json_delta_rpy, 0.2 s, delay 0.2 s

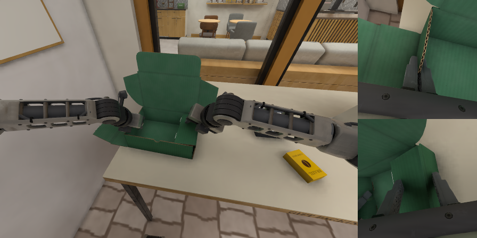R 489 -21 80, 53 31 -79, -11 -90 -43, 50. L 515 219 31, 57 -7 -82, -12 -99 0, 3. Base. Head 5 43. Camera 121 7 444, 73 6 -68, 9 -100 0

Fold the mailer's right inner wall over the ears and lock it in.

{"right": {"position": {"x": 0.8, "y": 2.4, "z": -12.1}, "rotation": {"roll": -7.3, "pitch": 0.6, "yaw": 0.0}, "grip": 0.40}, "left": {"grip": 0.00}}
